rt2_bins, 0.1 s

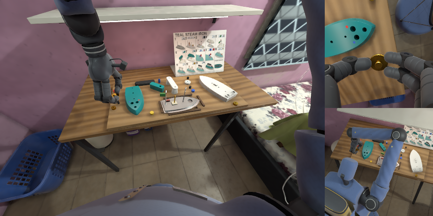R 474 222 166, 1 1 -100, -100 7 -1, 22, tips 0 -25 159, 15 19 161, -15 20 160. Base. Head 3 48. Camera 132 3 479, 67 3 -74, 5 -100 0

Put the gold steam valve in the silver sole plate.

0 135 108 128 128 128 128 243 128 128 128 128 128 128 128 128 128 128 128 128 128 128
